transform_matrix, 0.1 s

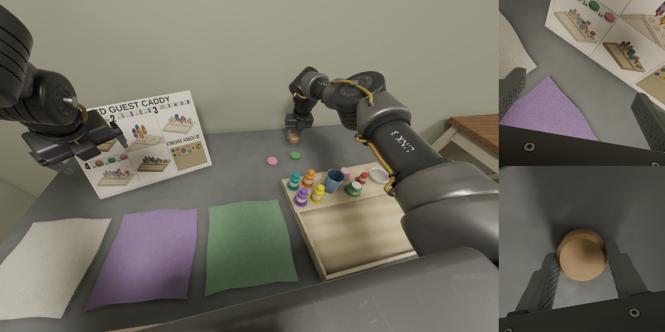R 723 -356 31, 14 -3 -99, -17 -99 0, 48. L 482 285 264, 40 28 -87, 57 -82 0, 110. Base. Head -11 49. Camera 127 -16 554, 65 -13 -75, -20 -98 0
right matrix: 0.976 -0.167 0.142 0.723 -0.165 -0.986 -0.027 -0.356 0.144 0.003 -0.990 0.031; gripper: 0.048
left matrix: 0.716 0.573 0.398 0.482 0.500 -0.820 0.280 0.285 0.487 -0.001 -0.874 0.264; gripper: 0.110
base: 0.000 0.000 0.000
head: -0.200 0.850

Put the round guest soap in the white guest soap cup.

right matrix: 0.976 -0.168 0.142 0.723 -0.165 -0.986 -0.028 -0.356 0.144 0.004 -0.990 0.037; gripper: 0.044
left matrix: 0.716 0.573 0.398 0.482 0.500 -0.820 0.280 0.285 0.487 -0.001 -0.873 0.264
